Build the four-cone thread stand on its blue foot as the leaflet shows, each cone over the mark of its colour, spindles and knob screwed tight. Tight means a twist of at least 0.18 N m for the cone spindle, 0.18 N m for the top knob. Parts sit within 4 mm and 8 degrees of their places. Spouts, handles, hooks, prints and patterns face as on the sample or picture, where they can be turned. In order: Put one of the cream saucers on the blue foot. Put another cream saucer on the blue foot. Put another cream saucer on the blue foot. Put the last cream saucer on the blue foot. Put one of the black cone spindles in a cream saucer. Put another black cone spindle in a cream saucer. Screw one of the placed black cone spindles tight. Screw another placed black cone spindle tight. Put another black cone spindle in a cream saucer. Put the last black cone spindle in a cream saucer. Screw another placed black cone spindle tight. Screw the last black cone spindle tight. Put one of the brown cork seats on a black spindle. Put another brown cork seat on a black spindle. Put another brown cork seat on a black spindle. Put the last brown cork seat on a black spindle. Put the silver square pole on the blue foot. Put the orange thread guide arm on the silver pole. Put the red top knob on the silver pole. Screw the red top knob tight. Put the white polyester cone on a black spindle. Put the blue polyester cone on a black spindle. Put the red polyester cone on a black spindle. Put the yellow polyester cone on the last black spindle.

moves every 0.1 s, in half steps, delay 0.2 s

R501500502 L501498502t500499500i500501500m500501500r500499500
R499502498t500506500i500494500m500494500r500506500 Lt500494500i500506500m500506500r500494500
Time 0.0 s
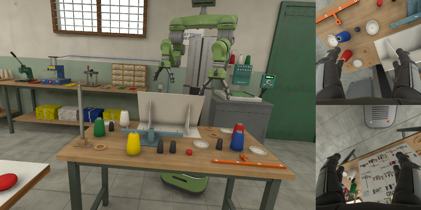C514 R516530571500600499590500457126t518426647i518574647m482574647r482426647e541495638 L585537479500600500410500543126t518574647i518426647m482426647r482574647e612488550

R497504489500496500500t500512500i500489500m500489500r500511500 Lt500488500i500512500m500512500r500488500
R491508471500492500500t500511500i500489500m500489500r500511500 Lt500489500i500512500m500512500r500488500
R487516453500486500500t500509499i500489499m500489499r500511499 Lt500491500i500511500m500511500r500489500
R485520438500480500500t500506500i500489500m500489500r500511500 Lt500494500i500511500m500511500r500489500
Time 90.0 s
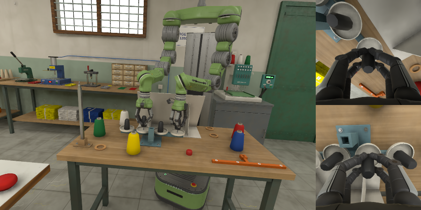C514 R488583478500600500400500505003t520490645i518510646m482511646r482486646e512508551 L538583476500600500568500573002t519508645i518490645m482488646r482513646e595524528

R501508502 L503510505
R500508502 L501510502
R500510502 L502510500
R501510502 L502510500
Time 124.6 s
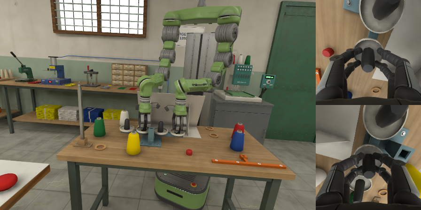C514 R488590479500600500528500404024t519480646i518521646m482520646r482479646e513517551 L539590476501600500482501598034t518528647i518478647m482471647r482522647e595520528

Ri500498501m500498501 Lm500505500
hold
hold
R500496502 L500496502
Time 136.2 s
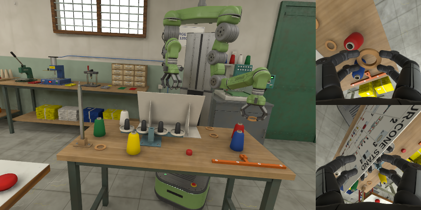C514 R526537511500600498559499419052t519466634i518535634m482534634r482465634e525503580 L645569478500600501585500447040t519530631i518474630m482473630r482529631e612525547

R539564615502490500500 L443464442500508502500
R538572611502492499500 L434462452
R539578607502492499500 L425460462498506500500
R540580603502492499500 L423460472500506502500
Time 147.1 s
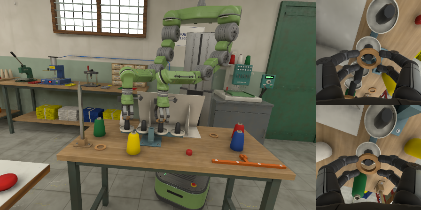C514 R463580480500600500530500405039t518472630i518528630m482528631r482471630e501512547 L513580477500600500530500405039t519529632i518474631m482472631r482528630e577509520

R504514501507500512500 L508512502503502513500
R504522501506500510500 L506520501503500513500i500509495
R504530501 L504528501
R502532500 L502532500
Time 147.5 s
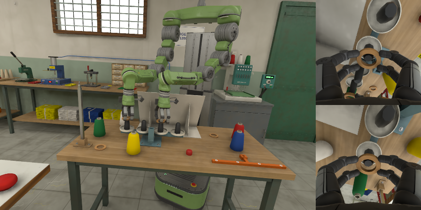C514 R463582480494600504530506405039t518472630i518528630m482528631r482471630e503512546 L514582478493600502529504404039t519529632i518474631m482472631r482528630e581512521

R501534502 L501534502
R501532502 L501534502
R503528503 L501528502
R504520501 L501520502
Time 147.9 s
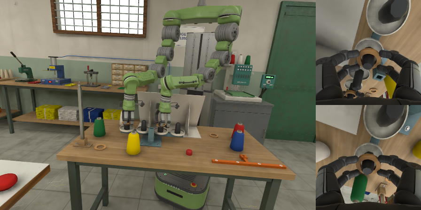C514 R463589480492600505529507405039t518472630i518528630m482528631r482471630e503512544 L514589478491600503529506405039t519529632i518474630m482473630r482528630e581513521

R502514500 L502514500
R501510502 L502510500
R501504502
hold
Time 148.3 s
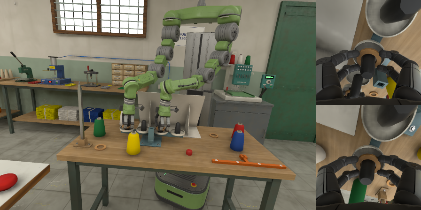C514 R463593480492600505529507405039t518472630i518528630m482528631r482471630e502511544 L514593478491600503529505404039t519529632i518474630m482473630r482528630e580513520

hold
Rt500503499i500498500m500495498r500503499 Lt500499500i500505498m500503499r500495498
Rt500500501i500499500m500499500r500501500 Lt500500499i500501500m500501500r500499500
Rt500499500i500501500m500501500r500499500 Lt500501500i500499500m500499500r500501500
Rt500498500i500502500m500502500r500498500 Lt500502500i500498500m500498500r500502500
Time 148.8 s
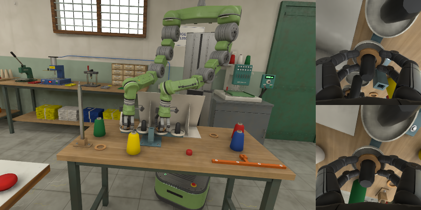C514 R463594480492600505529507405040t518472630i518528630m482528631r482471630e502512544 L514593478491600503529505405040t519529632i518474630m482473630r482528630e580513520

Rt500497499i500503500m500503500r500497500 Lt500503500i500497500m500497500r500503500
Rr500498500 Lt500502500i500496500m500497500
Rr500499500 Lt500501499
Ri500502500
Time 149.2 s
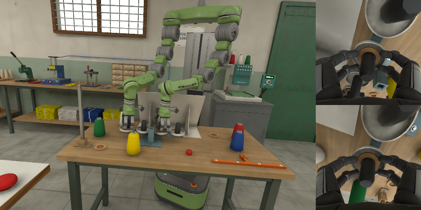C514 R463594480492600505529507405044t518469630i518529630m482530631r482469631e502512544 L514593478491600503529505405044t519532632i518472631m482470631r482530630e580513520

Lt500499499
Ri500502500 Li500499500
R502494500 L504492501
R504484501 L504484501
R504470501i500500501m500501500 L506466501
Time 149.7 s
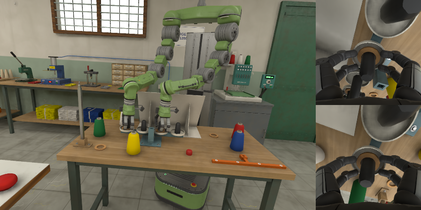C514 R463594480492600505529507405047t518468630i518531629m482531631r482468631e502512544 L514593478491600503529505405047t519532631i518469631m482469631r482531630e580513521

R506454500t500500501 L506448500
R506440500500504500500 L509436496500504500500
R506436501500510500500 L512440493500508500500
R496434509499520498500 L522448485500518498500
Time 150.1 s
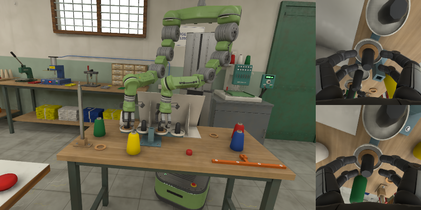C514 R464585479492600504529506404047t518468630i518531630m482531631r482468631e503512545 L515584477491600503528505404047t519531631i518469631m482469631r482531630e582513522

R484430523499532498500 L535456470499532496500
R469428540499542496500 L552466449499544496500
R456430559499544496500 L572474429497550495500
R450442576499542498500 L585484416497548495500
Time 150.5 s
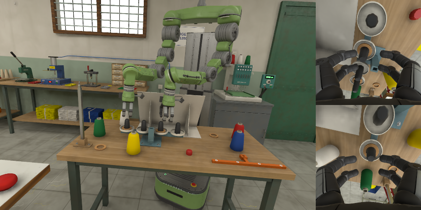C514 R461571483495600504509505400047t518468631i518531630m482531631r482468631e502512548 L521575471493600504508505400047t519531631i518469631m482469631r482531630e584510519

R448462590499538498500 L592490408497546495500
R448484598499540498500 L593496404497544495500
R449504605497550497500 L594498400495542497500
R453520602497552497500 L589498403495540497500
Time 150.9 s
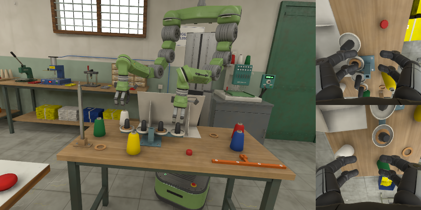C514 R450563500498600503480502402047t518468631i518531630m482531631r482468631e500514558 L539572453497600504476504403047t519531631i518469631m482469631r482531630e588507511

R464528594498548500500 L583498408495542497500
R473530580498538500500 L572496421495540497500
R481530565500528500500 L559496439494534499500
R486522548500520500500 L544496456496526499500
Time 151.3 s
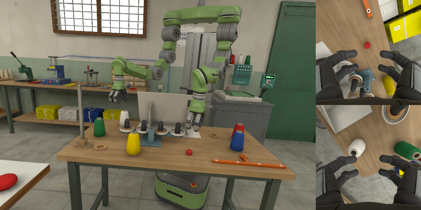C514 R442568519500600500449500414047t518468631i518531630m482531631r482468631e500519568 L556572434499600502449502414047t519531631i518469631m482469631r482531630e591503501

R492516533500512500500 L528496472496518499500
R497508520500506500500 L516498487498510500500
hold
L502498500
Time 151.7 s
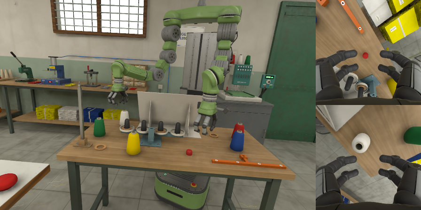C514 R440572526501600500441500419047t518468631i518531630m482531631r482468631e501520571 L563572427500600501438500422047t519531631i518469631m482469631r482531630e593501497

R500498500500500502500
hold
hold
B500498502
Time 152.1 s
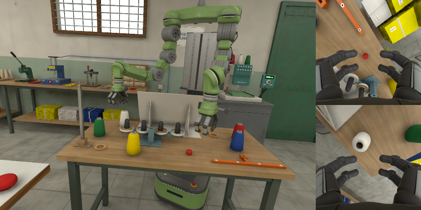C514 R439572526500600500440500420047t518468631i518531630m482531631r482468631e501521572 L563572426500600501437500422047t519531631i518469631m482469631r482531630e593501497

B500494509
B499487519
B499480530
B499472539
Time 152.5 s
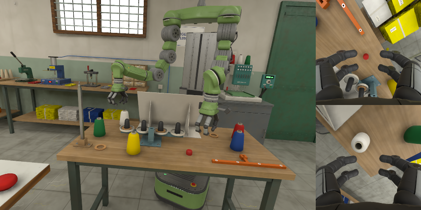C514 R439572525500600500442500419047t518468631i518531630m482531631r482468631e501521572 L564572427500600501439500421047t519531631i518469631m482469631r482531630e593501498

B499466549
B499460557
B499455565
B500450571
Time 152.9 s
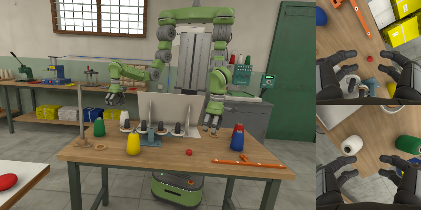C514 R437572512500600500454500411047t518468631i518531630m482531631r482468631e490521567 L574572433500600500450500413047t519531631i518469631m482469631r482531630e593501508

B500447577
B500445581
B500443583
B501442584
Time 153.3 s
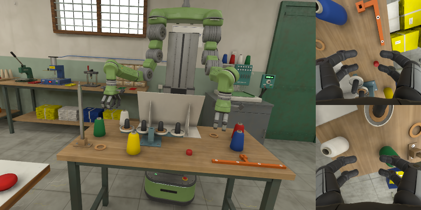C514 R436572492500600500474500403047t518468631i518531630m482531631r482468631e477521557 L587572445500600501470500405047t519531631i518469631m482469631r482531630e589501521

B501441585
B501442584
B500444581
B500446578
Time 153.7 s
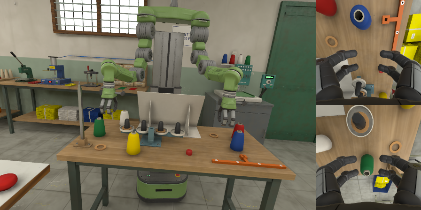C514 R439572473500600500495500400047t518468631i518531630m482531631r482468631e467521547 L597572459500600500491500400047t519531631i518469631m482469631r482531630e584501532

B500450573
B500455566
R503498503 B499460558
B499465550
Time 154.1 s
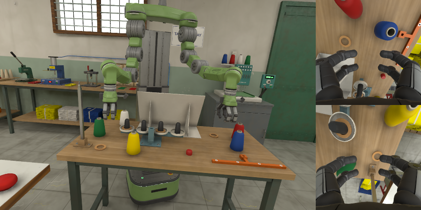C514 R448572453500600500519500402047t518468631i518531630m482531631r482468631e457521529 L605572476500600500515500401047t519531631i518469631m482469631r482531630e574501546

B499471542
B499478533
B499485522
B499492511
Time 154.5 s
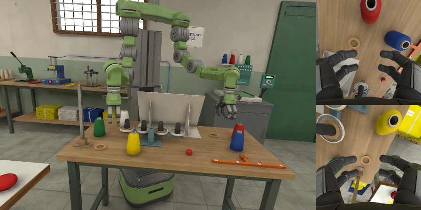C514 R455572443500600500531500405047t518468631i518531630m482531631r482468631e453521520 L607572486500600500528500404047t519531631i518469631m482469631r482531630e567501552

hold
hold
hold
hold
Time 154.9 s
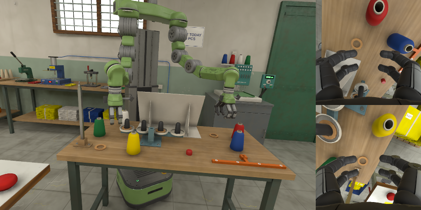C514 R456572442500600500533500406047t518468631i518531630m482531631r482468631e453521519 L607572488500600500529500404047t519531631i518469631m482469631r482531630e566501553

hold
R498500501i500501501m500501501r500499501 Lt500501501i500499501m500499501r500501501
R493506502t501498502i500503504m500503503r500497503 L497504505t500502502i500497503m500497503r500503504
R489514503500502500500 L496514509
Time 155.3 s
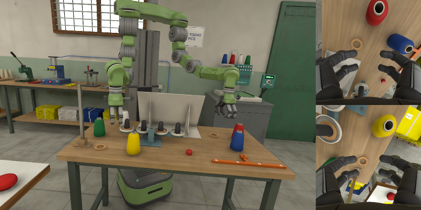C514 R456572442500600500533500406047t518468631i518531630m482532631r482468631e453521519 L608572488500600500529500404047t519532631i518468631m482469631r482531630e566501553

R483528504500506500500 L494530517
R472542503500510500500 L493544521m500499501
R460560504500514500500 L489560528
R451574506500516500500 L483574535
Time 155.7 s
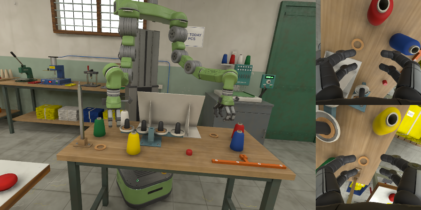C514 R453576442500600500530500405052t519466633i518534634m482534634r482465633e452521519 L607576490499600500529501404052t519533632i518466633m482466633r482534634e565503554

R445582507498516500500 L480582538t500501501
R447580507498516500500 L482580537
R453568505498512501500 L485570533
R464554503500510502500 L489554526
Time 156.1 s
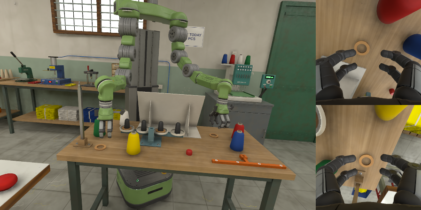C514 R443592443501600500520500402052t519466633i518534634m482535634r482465633e450523519 L603592496499600501529501404052t519534633i518466633m482465634r482534634e563509558

R476536504 L494536517498498500500
R485520502498504500500 L497520512
R493510504 L499508506
hold
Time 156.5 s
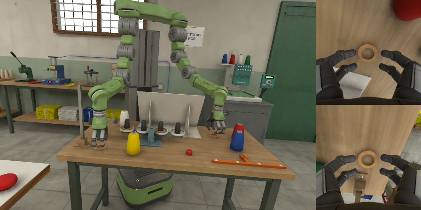C514 R436603443500600500513500401052t519466633i518534634m482535634r482465633e447523517 L601602501500600500530500405053t519534634i518466634m482465634r482534634e561513561

R501498502
hold
hold
hold
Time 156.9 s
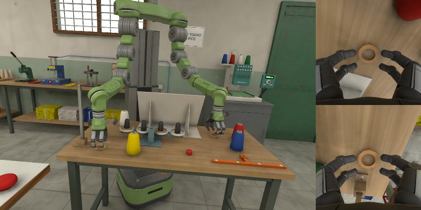C514 R436603443500600500513500401052t519466633i518534634m482535634r482465633e447523518 L601603501500600500530500405053t519534634i518466634m482465634r482534634e561513561

R500506502 L500506502
R500514502 L501516502
R501522502 L501524502500502498500
R501526502500502502500 L501526502
R501522502 L500522502
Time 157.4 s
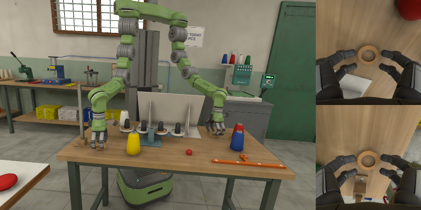C514 R436605443501600500513500401052t519466633i518534634m482535634r482465633e447523517 L601605501500600500530500405053t519534634i518466634m482465634r482534634e562513561

R500512502500500500500 L500516502
R500506502
hold
Ri500502501r500500501
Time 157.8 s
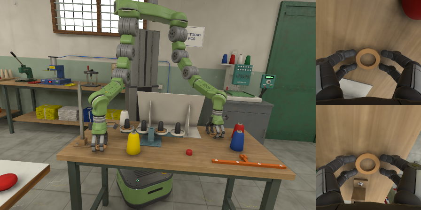C514 R436609443500600500512500401051t519466633i518533634m482534633r482465633e447522516 L602609501500600500529500404053t519534634i518466634m482465633r482533634e563513559

Lr500501501
Rt500503498i500499497m500497497r500504497 Lt500498498i500503497m500503497r500498497
Rt500505498i500496497m500495497r500506497 Lt500495497i500505497m500506497r500496497
Lr500495497
Ri500495499m500496499r500504499 Li500504499m500504499r500496499
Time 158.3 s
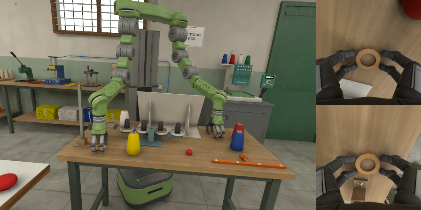C514 R436609443500600500513500401047t519469631i518532631m482532631r482468631e447522515 L601610501500600500529500404048t519532632i518468631m482468631r482532632e563513559

Rt500496502i500495500m500498500r500505500 Li500505500m500505500r500495500
Ri500495500m500500501r500505500 Lt500499500i500505500m500505500r500495500
Rt500506498i500499499m500498499r500502499 Lt500496500i500501500m500500499r500500499
Rt500509498i500495498m500494498r500505498 Lt500496499i500502499m500502499r500497499
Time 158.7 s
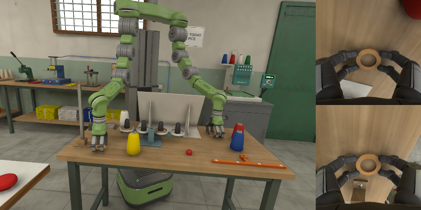C514 R436610443500600500513500401043t519469632i518528631m482530631r482472631e447522515 L601610501501600500529500404041t519530631i518472631m482472631r482529631e563513559

Rt500511496i500492496m500491496r500509496 Lt500495498i500505497m500506497r500493497
Rt499508498i500491497m500491497 Lt500494498i500510496m500510497r500490497
R500496502
R500488502r500507497
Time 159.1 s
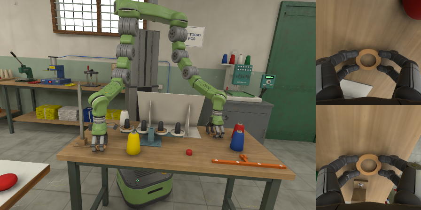C514 R436610443500600500513500401039t519473631i518529630m482530630r482472630e447522515 L601610501501600500529500404040t519528631i518472630m482472630r482528630e563513559

R501478502500498500500t500507497 L499496504
R505462503500488500500 L499494504t500496498i500506498m500506498r500494498
R513448505500476500500 L500492502
R525438508500458500500 L501490502
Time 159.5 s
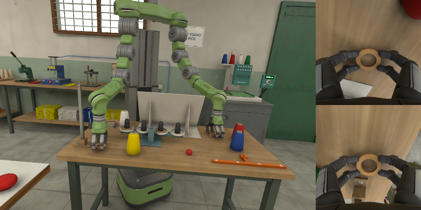C514 R436606443500600500516500401038t519473631i518528630m482529630r482472630e447523517 L601609501501600500529500404040t519528631i518472630m482472630r482528631e562513559

R536434511500440500500 L501490502
R550428515500426500500 L500488502
R559424519500416500500 L500488502
R567428521502410500500 L500490502
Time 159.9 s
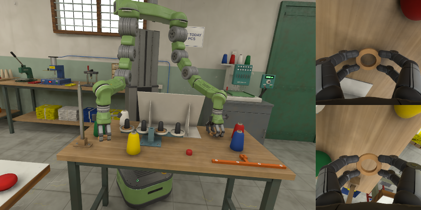C514 R443592445500600500552500415038t519473631i518528630m482529630r482472630e450524522 L602607501501600500529500404040t519528631i518472630m482472630r482528631e562513560

R572436525502408500500 L500494502
R580444527502408499500 L500494500
R585452530502410499500 L500494502
R591462531502408499500
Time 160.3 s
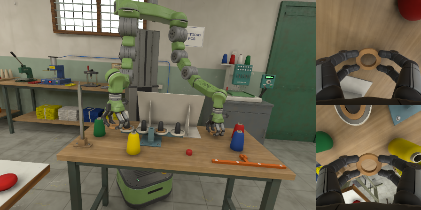C514 R458579450499600500593500463038t519473631i518528630m482529630r482472630e453523527 L601606501501600500529500404040t519528631i518472630m482472630r482528631e562513560

R594470534502408499500
R596476535500410498500
R598480535500410498500
R599484533500408498500
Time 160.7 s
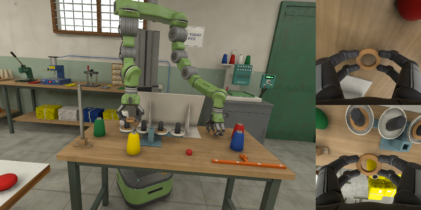C514 R477572456499600500596501527038t519473632i518528630m482529630r482472630e457522530 L601606501501600500529500404040t519528631i518472630m482472630r482528631e562513561

R597486531500410500500
R597488531502410500500
R595492530502410499500
R595500530501410496500
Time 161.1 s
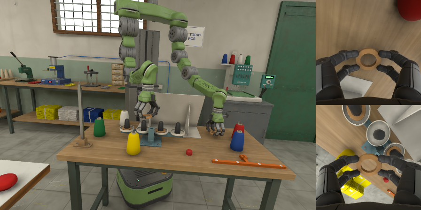C514 R498569463499600500561501580038t519473632i518528630m482529630r482472630e462520530 L602606501501600500529500404040t519528631i518472630m482472630r482528631e562513561

R595508530500410498500
R595518530500410498500
R595526532500412498500
R585530532500420498500
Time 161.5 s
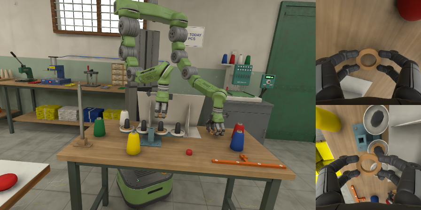C514 R518571469499600500500500600038t519473632i518528630m482529630r482472630e469518528 L602606501501600500529500404040t519528631i518472630m482472630r482528631e562513561

R574528527500432498500
R559524521500446498500
R545520518500458498500
R530514512499472498500t500507496m500492499
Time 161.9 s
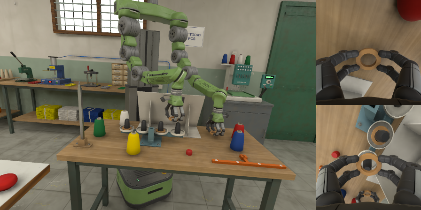C514 R532576474499600500456499590038t519473632i518528630m482529630r482472630e475517526 L602606501501600500529500404040t519528631i518472630m482472630r482528631e562513561

R516510508499482498500
R505504503500492498500
R500500502
hold
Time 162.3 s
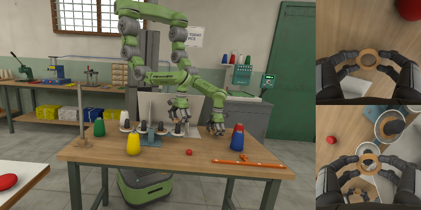C514 R538579477499600500439499579038t519473631i518528630m482529630r482473630e479516526 L602606501501600500529500404040t519528631i518472630m482472630r482528631e562513561

hold
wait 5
R497506497
R497514495499500498500
R499522498 L498498500
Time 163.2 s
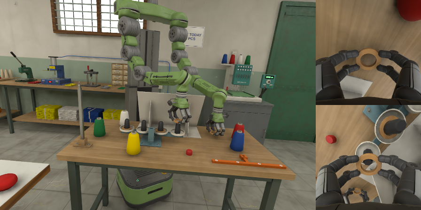C514 R538579477500600500439499580038t519473631i518528630m482529630r482473630e479516526 L602606501500600500529500404040t519528631i518472630m482472630r482528631e562513561

R500528500
R498532500 L498498501
R498534501 Lt499495498m500506499
R498532501
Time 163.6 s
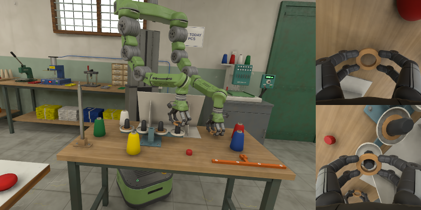C514 R538585476500600500439500580038t519473631i518528630m482529630r482473630e479517525 L602606501500600500529500404040t519528631i518472630m482472630r482528631e562513561

R500530502
R497526503
R498518501
R498514501
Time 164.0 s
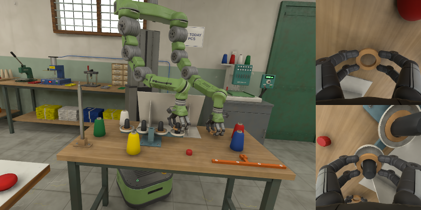C514 R538592476500600500439500580038t519473631i518528630m482529630r482473630e479518525 L602606501501600500529500404040t518528631i518472630m482472631r482527631e561513561

R498508500
hold
R498500501
hold
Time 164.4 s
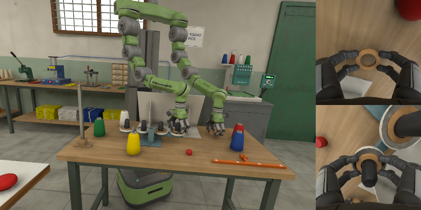C514 R538594476500600500439500580038t519473631i518528630m482529630r482473630e480518525 L602606501500600500529500404040t518528631i518472630m482472631r482527631e561513561

hold
Rt500504498i500496499m500496499r500504499
Rt500500501i500499500m500499500r500501500
Rt500499500i500501500m500501500r500499500
Rt500498500i500502500m500502500r500498500
Rt500497500i500502500m500502501r500497500
Ri500502500m500502501
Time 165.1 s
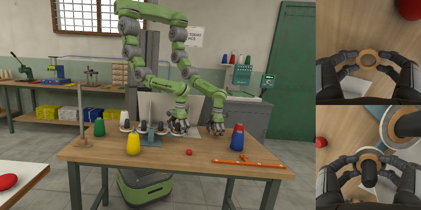C514 R538594476501600500439501580040t519472631i518529630m482530631r482472631e479518525 L602606501500600500529500404040t518528631i518472630m482472631r482527631e562513561

Rt500498500
Rt500498500
Rm500501500
hold
